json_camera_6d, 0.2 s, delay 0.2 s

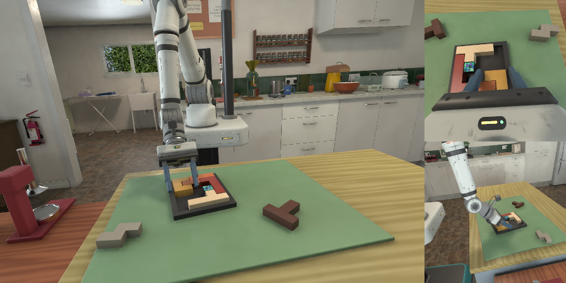R -79 119 566, 23 85 -47, -96 12 -25, 61. Camera 312, -5 -96 -29
{"arm": {"position": [-0.079, 0.119, 0.566], "rotation": [0.156, -0.515, -0.843, -0.959, 0.124, -0.253], "gripper": 0.061}}

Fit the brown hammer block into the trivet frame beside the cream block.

{"arm": {"position": [-0.076, 0.100, 0.559], "rotation": [0.161, -0.515, -0.842, -0.957, 0.126, -0.261], "gripper": 0.041}}
